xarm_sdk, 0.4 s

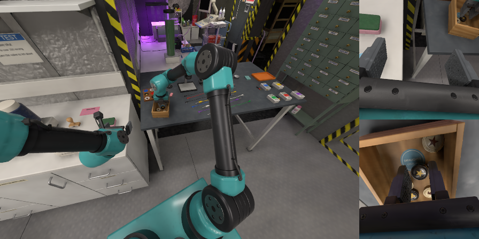R 670 -240 36, 15 -8 -99, -44 -90 1, 29. L 496 50 149, 84 -36 -39, -39 -92 0, 94. Camera 39 -37 604, 59 -32 -75, -47 -88 0
right.set_servo_cartesian([670.5, -239.9, 35.9, 179.5, -9.6, -25.8])
right.set_gripper_position(264)
left.set_servo_cartesian([496.3, 50.1, 148.9, 180.0, -66.8, -23.2])
left.set_gripper_position(850)

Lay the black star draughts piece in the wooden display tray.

right.set_servo_cartesian([673.4, -242.7, 39.4, 180.6, -15.6, -32.2])
right.set_gripper_position(344)
left.set_servo_cartesian([496.3, 50.0, 148.9, 180.0, -66.8, -23.2])
